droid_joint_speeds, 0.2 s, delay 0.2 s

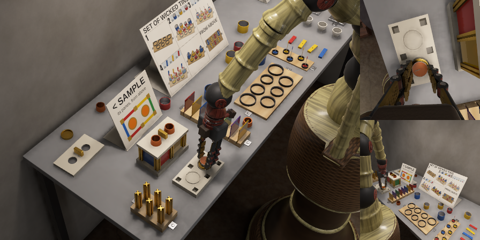R joints -55 12 36 101 9 24 -36, 317 433 58, 1 12 -99, 99 -12 -1, 35. Torso joints 257. Base. Camera -293 1305 1398, 43 -52 -74, -75 -66 2

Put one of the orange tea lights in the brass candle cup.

[0.00, 0.01, 0.01, 0.00, 0.00, -0.01, 0.00, 0.80, 0.000, 0.000, 0.000, 0.00]
